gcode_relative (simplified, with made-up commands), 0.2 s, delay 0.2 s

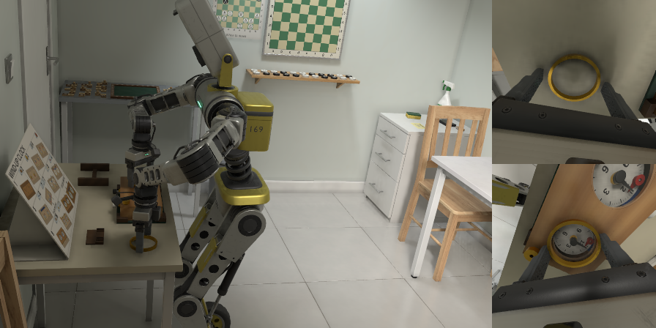R 296 -57 73, 1 0 -100, 70 71 0, 82. L 294 261 18, 0 0 -100, -26 -97 0, 98. Base. Camera 379 1680 854, -24 -90 -37, -97 21 11

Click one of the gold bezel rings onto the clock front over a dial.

T1 G91 G1 X-0.1 Y0.1 Z-0.5 A0.0 B0.0 C0.0 S72.1
